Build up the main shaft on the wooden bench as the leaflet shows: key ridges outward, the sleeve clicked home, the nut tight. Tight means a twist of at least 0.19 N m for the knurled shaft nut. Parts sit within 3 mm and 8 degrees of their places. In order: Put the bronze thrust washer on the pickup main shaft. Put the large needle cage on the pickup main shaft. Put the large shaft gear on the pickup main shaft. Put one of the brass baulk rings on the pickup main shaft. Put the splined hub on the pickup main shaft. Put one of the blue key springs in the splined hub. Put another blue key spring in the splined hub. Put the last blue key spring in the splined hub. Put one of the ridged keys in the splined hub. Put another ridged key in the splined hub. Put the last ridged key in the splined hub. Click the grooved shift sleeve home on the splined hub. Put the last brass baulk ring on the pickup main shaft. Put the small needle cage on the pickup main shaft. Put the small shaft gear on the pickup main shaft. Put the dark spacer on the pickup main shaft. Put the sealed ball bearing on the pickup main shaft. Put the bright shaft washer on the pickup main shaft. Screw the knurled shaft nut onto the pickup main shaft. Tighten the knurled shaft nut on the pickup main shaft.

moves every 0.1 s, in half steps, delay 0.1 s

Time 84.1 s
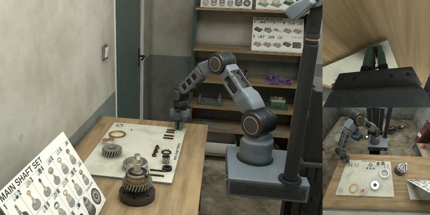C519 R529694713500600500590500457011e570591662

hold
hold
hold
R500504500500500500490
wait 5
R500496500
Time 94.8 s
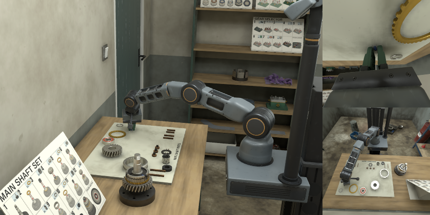C519 R465692709494594533402500482011e540623653

hold
hold
hold
hold
R500506500500500500489
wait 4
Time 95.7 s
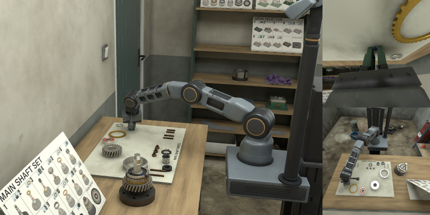C519 R465692709494594534402500482007e540623653

hold
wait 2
R500500500
R500486500
R500458494
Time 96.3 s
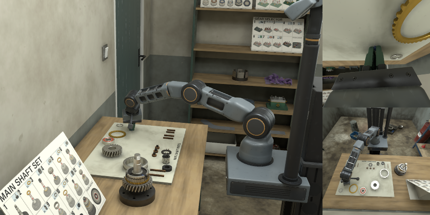C519 R465692709494594534402500482005e540623653

R500426483500498500500
R499412460497492499500
R499416427497486499500
R500430399495480498500
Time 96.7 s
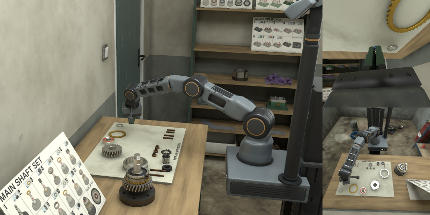C519 R465680705493594533402500480005e542614650

R500442383495472498500
R501454379492464497500
R501462374492458497500
R500466373491454495500
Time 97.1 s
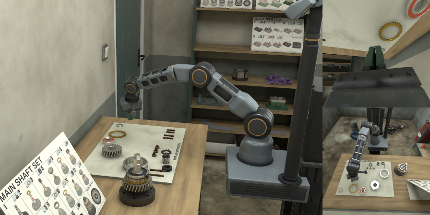C519 R465667682488595528408500462005e547598639

R500470373491450493500
R502474372490446491500
R501478370490444491500
R501480370490444491500
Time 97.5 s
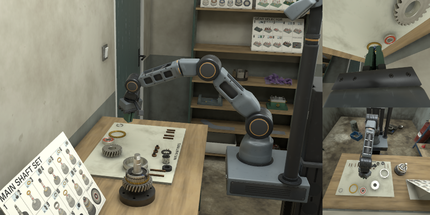C519 R465661656484597518427501432005e552589629

R504482371492442490500
R504486371494440490500
R505488369496442489500
R505490369496442489500
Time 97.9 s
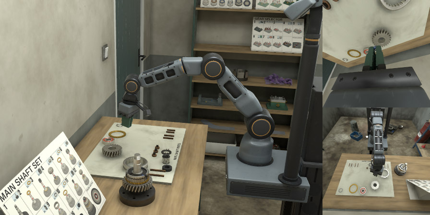C519 R466657629486599506460500408005e554586621

R506490370496444489500
R506492370498448490500
R506496370500452489500
R508500370501456491500
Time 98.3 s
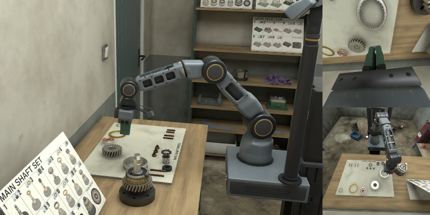C519 R467655603493600500499500400005e553587611

R509502371499462492500
R509504373500468494500
R509510373500474496500
R512518381501482497500
